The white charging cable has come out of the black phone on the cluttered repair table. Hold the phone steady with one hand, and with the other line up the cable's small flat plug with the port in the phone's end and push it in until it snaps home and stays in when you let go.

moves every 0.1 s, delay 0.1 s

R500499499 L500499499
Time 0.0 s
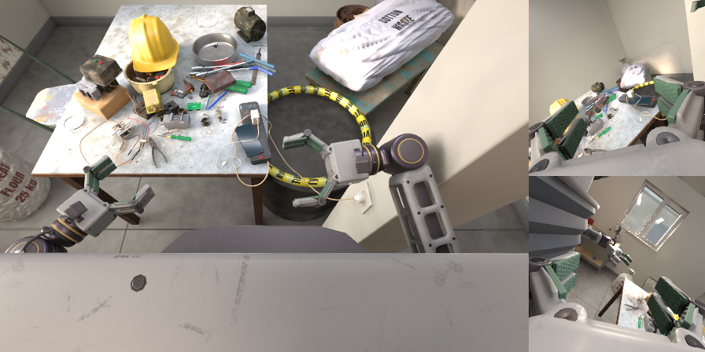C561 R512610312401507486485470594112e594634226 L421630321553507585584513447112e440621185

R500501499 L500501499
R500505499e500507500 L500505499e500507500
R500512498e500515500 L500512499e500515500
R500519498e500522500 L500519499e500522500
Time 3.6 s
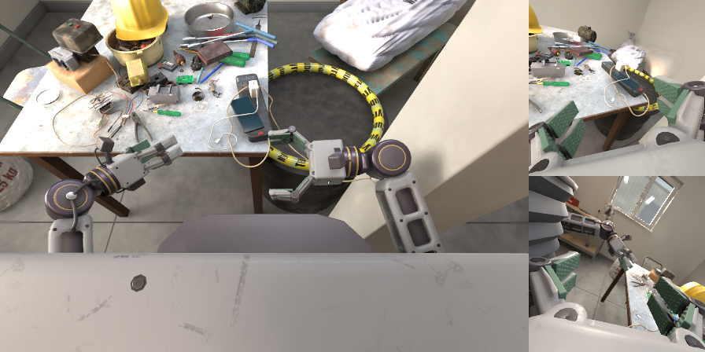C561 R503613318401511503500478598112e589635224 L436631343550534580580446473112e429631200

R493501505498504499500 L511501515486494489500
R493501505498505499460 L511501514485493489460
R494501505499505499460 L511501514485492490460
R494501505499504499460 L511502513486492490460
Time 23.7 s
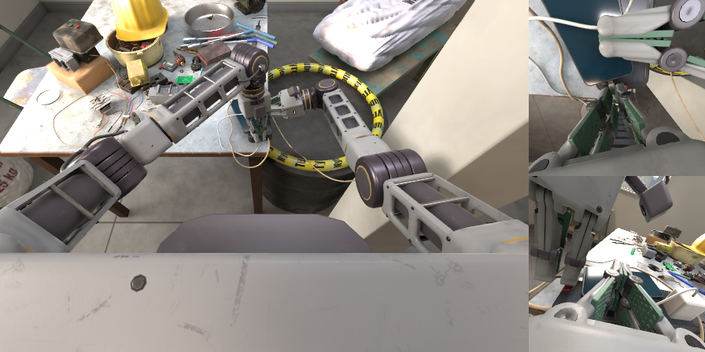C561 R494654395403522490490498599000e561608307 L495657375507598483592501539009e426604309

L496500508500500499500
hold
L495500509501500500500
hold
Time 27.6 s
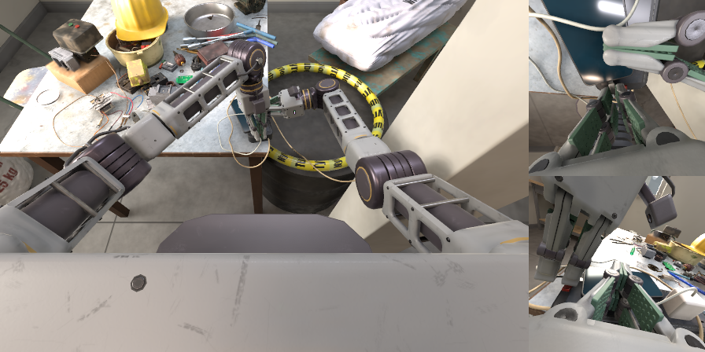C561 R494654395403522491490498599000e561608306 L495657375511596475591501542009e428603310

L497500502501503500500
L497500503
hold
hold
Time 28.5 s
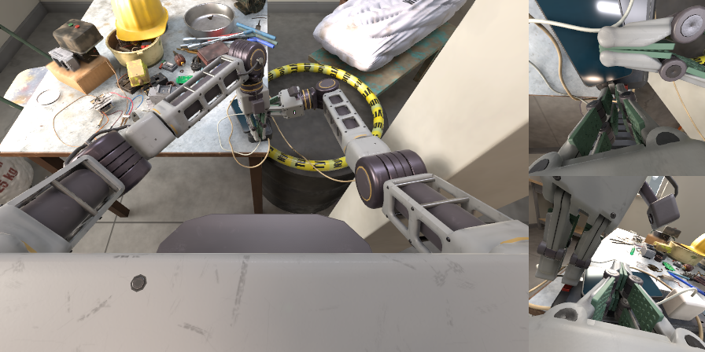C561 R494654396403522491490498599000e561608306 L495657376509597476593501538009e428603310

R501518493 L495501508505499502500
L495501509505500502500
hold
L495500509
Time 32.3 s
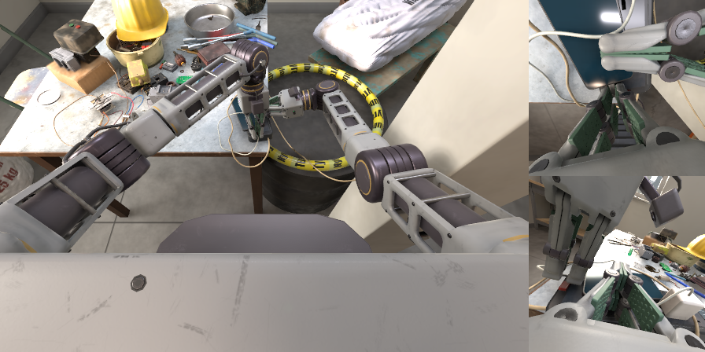C560 R494654397402520492491496600000e560606309 L493657379504598480595503532009e428601312

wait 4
L495498510
L497498506
L498498504
L498498502503500501500
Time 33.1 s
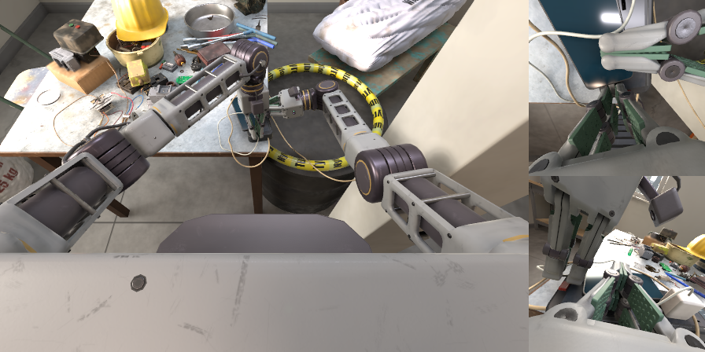C560 R494654397402520492491497600000e560606309 L493657378504598482595503532009e427601312

L499498501
hold
hold
R503526488 L499498500
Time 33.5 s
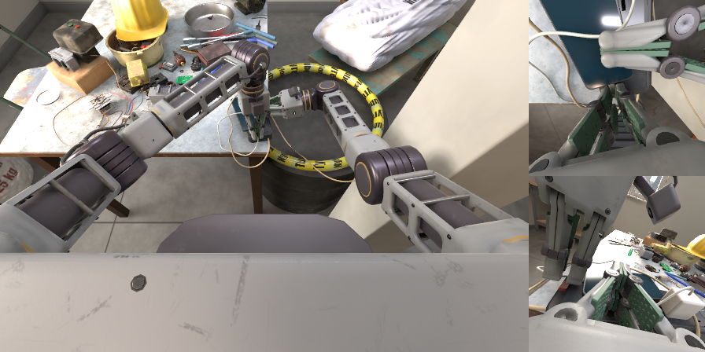C561 R494654396402520492491497600000e560606307 L493657377503599483595502532009e426602311

hold
hold
L500498500
L500498499
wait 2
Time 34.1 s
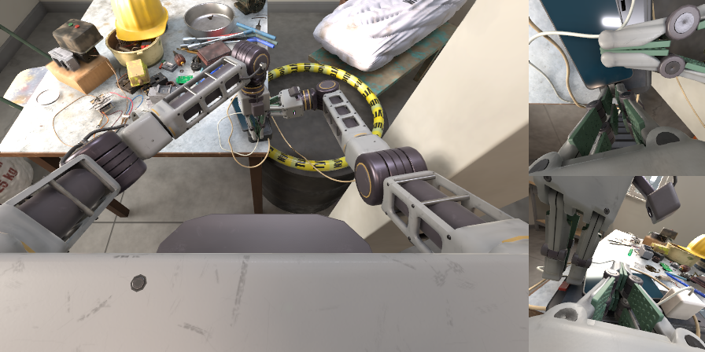C561 R494654396402520492491497600000e560607307 L493657377503599484595502532009e426602310

L500499500
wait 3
L500500500
R503526487
hold
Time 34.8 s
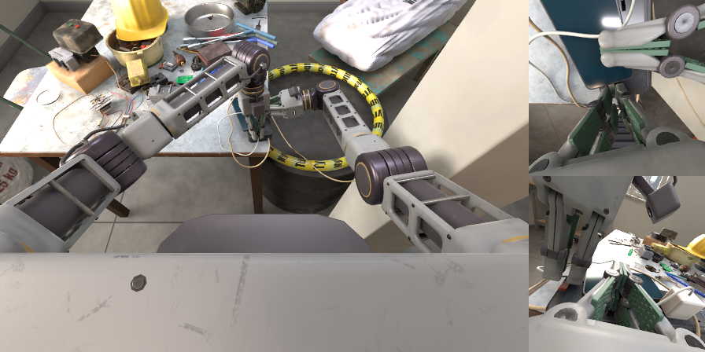C561 R494654396402520492491497600000e560606307 L493657377503599484595502532009e426602310

hold
L500500500500500500510
L500500500500500500507
hold
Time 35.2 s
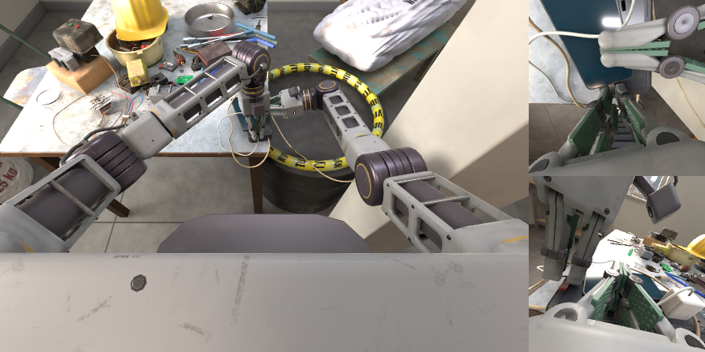C561 R494654396402520492491497600000e561607307 L493658377503599484595503532012e426602310

hold
hold
L500499500
R502525488 L500498500
R502521489 L500494500
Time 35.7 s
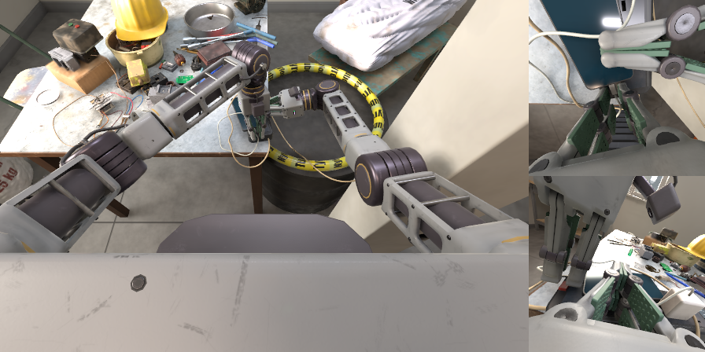C561 R494654396402520492491497600000e561607307 L493658377503599484595503532016e426602310

R502515490 L500488499
R502506491 L500481498
R502496493 L500475495500500500524
R502483497 L500469492
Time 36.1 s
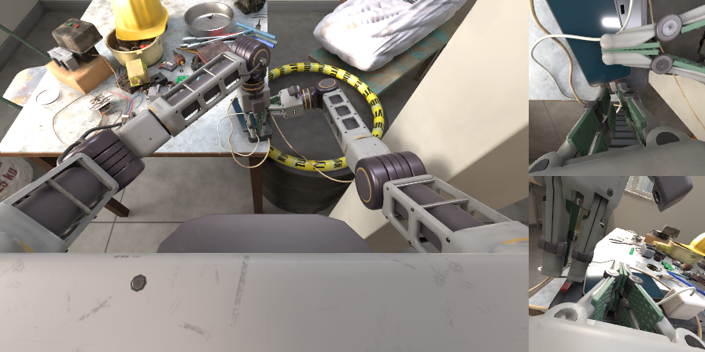C561 R494654395403523490490499599000e561609304 L493653376503599484595502532016e425601310

R501471500500500499540 L498466489e490489505
R502470501 L496467484e483484506
R503476501 L493472481e477481506
R503483501 L493481482e479482505
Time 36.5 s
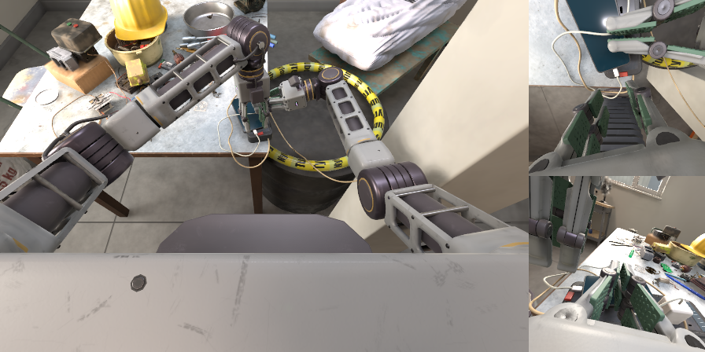C561 R495645394404526490490500599013e563613301 L493640372503599485595502532040e419597311

R502489500 L494489486e485486504
R501494499 L496494492e493492502
hold
L500499499
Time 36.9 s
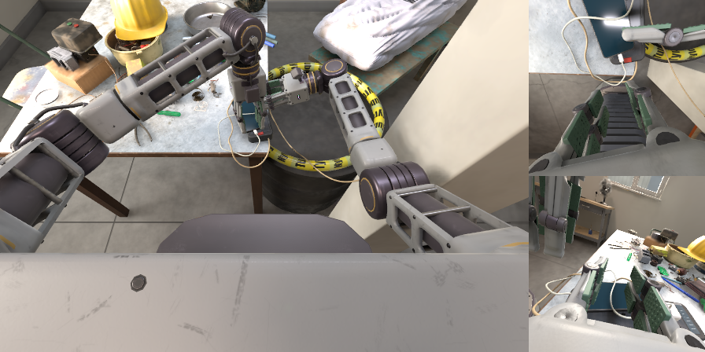C561 R496640395404526490490500599040e564612301 L490634366503599485595502532040e411592312

hold
hold
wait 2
L500499498
hold
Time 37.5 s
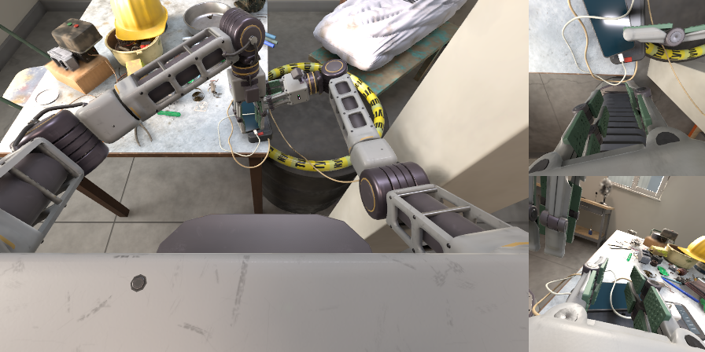C561 R496640395404526490490500599040e564612301 L490635366503599484595502532040e412592312

hold
hold
hold
hold
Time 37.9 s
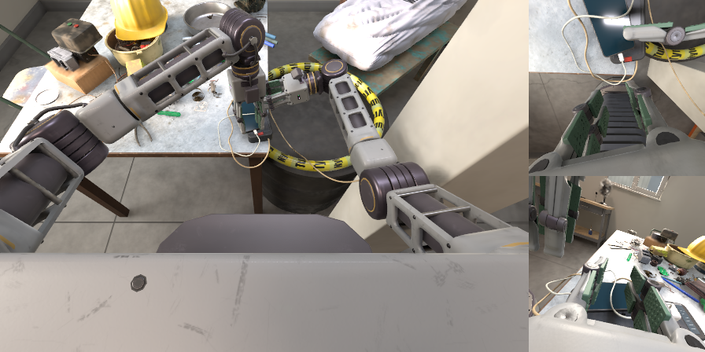C561 R496640395404526490490500599040e564613301 L490635366503599484595502532040e411592312

hold
hold
hold
hold
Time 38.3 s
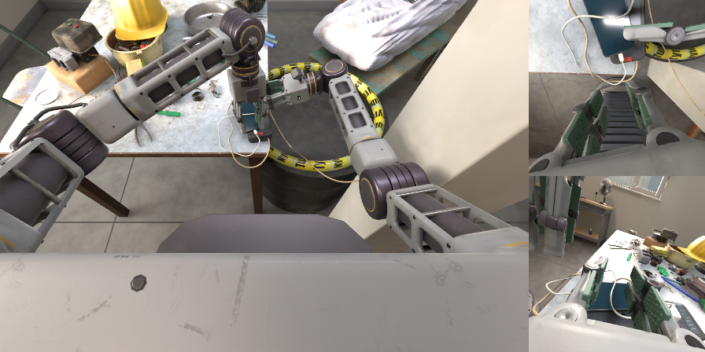C561 R496640395404526490490500599040e564612301 L490635366503599484595502532040e411592312

done
